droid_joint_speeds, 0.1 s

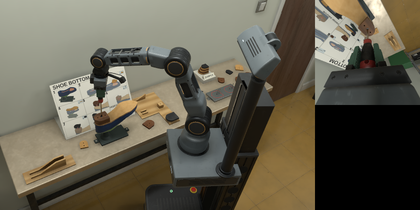R joints 20 18 88 1 72 165, 503 -157 331, 3 0 -100, 8 100 0, 32. Torso joints 529. Base. Camera 423 999 1293, -12 -74 -67, -99 10 7

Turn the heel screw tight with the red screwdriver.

[0.00, 0.00, 0.00, 0.00, 0.00, 0.00, 1.00, 0.000, 0.000, 0.000, 0.00]
